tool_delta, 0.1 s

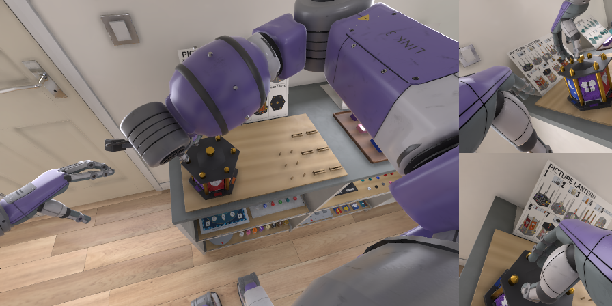R -108 383 281, -1 100 5, 8 -5 100, 34, tips 15 22 124, 24 71 125, 6 72 126, -10 40 66. L -311 406 168, 38 88 27, -34 40 -85, 96, tips 15 12 123, 21 -106 124, 4 -106 125, -13 -107 122. Base. Head -21 55. Camera 1400, 0 82 58, 100 0 0

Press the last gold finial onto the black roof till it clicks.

R461502486501498522501t500500500i500500500m500500500r500500499 L500500500 B500500500
